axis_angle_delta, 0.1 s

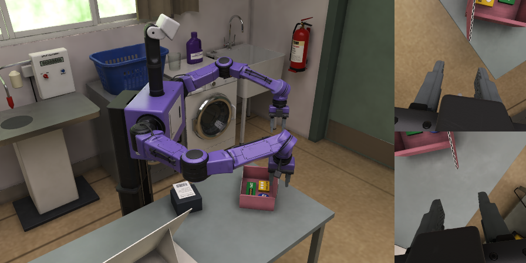R 597 -194 1043, 0 19 -98, 100 3 0, 49. L 585 237 1042, 1 -19 -98, -100 -4 0, 45. Base. Camera 532 -1328 1889, -20 85 -49, 98 21 -3

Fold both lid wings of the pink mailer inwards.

right position: 0.0 4.9 -1.6; rotation: -0.01 1.00 0.06 0.9; gripper: 4.0
left position: -0.2 -4.9 -1.6; rotation: 0.00 0.20 0.98 5.1; gripper: 4.1
base: 0.0 0.0 0.0
